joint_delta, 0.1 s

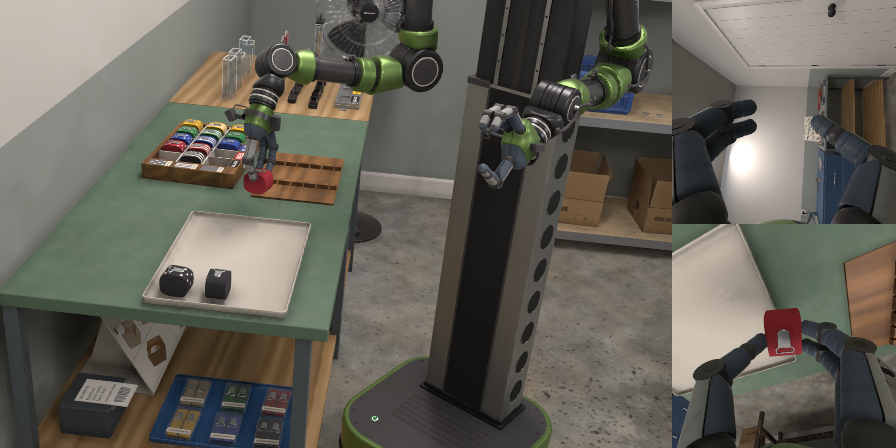R joints 26 -12 112 28 -72 133, 419 -332 123, -1 0 -100, -95 -32 1, 33, tips 0 -25 145, 12 25 147, -12 25 147. L joints 3 -41 136 2 -35 -10, 440 221 349, 98 -6 16, 17 11 -98, 55, tips 0 37 135, 12 -35 135, -12 -36 136. Torso joints 817. Base. Camera 1642 870 845, -70 -56 -44, -65 76 7

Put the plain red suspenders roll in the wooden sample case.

R674525477574378310485t500510497i500493498m500491498 L499500500498500502499t500500500i500500500m500500500 B500500500
